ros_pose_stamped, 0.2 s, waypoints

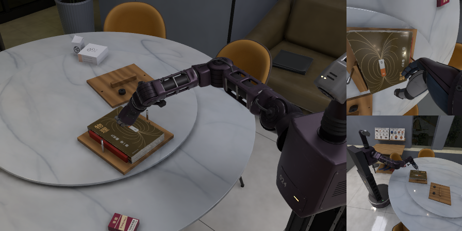R 427 -584 159, 5 -88 -48, 57 42 -71, 37, tips 13 15 105, 17 64 105, 4 64 105, -10 64 102, -23 66 92. Base. Camera 618 469 1020, -26 -73 -63, -95 32 2
pose: {position: {x: 0.4272, y: -0.5837, z: 0.1594}, orientation: {x: 0.244, y: 0.824, z: -0.481, w: 0.173}}
gripper: {position: 0.0369}
thumb: {thumb_x: 0.0126, thumb_y: 0.0146, thumb_z: 0.1048}
index: {index_x: 0.0174, index_y: 0.0638, index_z: 0.1052}
middle: {middle_x: 0.0037, middle_y: 0.0643, middle_z: 0.1053}
ring: {ring_x: -0.0102, ring_y: 0.0640, ring_z: 0.1022}
little: {little_x: -0.0234, little_y: 0.0659, little_z: 0.0921}
base: {forward: 0.0000, left: 0.0000, turn_left: 0.000}

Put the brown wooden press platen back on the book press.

pose: {position: {x: 0.4286, y: -0.5885, z: 0.1647}, orientation: {x: 0.384, y: 0.800, z: -0.434, w: 0.155}}
gripper: {position: 0.0372}
thumb: {thumb_x: 0.0127, thumb_y: 0.0143, thumb_z: 0.1048}
index: {index_x: 0.0173, index_y: 0.0639, index_z: 0.1052}
middle: {middle_x: 0.0037, middle_y: 0.0644, middle_z: 0.1053}
ring: {ring_x: -0.0102, ring_y: 0.0641, ring_z: 0.1022}
base: {forward: 0.0000, left: 0.0001, turn_left: 0.000}
